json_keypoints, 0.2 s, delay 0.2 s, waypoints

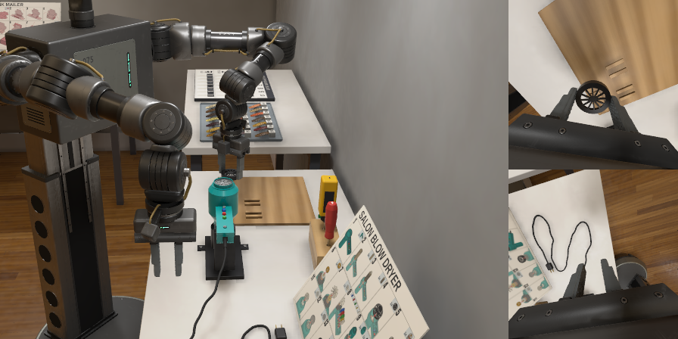R 670 -366 251, 0 0 -100, -78 -62 0, 29. L 349 270 121, 0 0 -100, 100 -4 0, 59. Base. Camera 1314 -1043 900, -50 75 -43, 82 56 2
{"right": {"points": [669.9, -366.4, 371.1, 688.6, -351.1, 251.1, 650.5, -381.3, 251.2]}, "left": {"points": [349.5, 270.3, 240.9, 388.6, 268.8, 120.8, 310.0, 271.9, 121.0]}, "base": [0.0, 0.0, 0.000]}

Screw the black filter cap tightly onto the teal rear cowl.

{"right": {"points": [669.6, -366.3, 371.4, 688.3, -352.0, 251.2, 650.0, -382.1, 251.6]}, "left": {"points": [400.2, 196.2, 290.9, 435.9, 202.6, 170.9, 364.3, 189.7, 170.9]}, "base": [-0.1, 0.0, 0.001]}
